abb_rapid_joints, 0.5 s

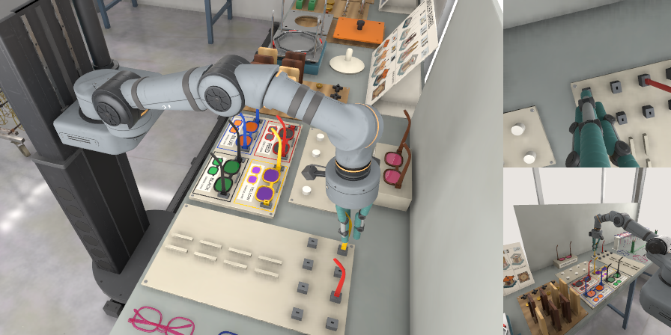R joints 35 -28 61 42 -22 80 -60, 734 -155 80, 16 0 -99, 49 -87 8, 16. Torso joints 729. Camera 657 -666 768, -20 67 -72, 96 28 0
MoveAbsJ [35.4,-28.2,60.8,42.3,-21.9,80.3,-60.0], vmax, fine, tool0;
g_MoveTo 16.0;
Set_torso [729.3];

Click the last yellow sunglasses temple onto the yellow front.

MoveAbsJ [35.5,-28.5,60.7,42.6,-22.2,79.8,-59.5], vmax, fine, tool0;
g_MoveTo 0.0;
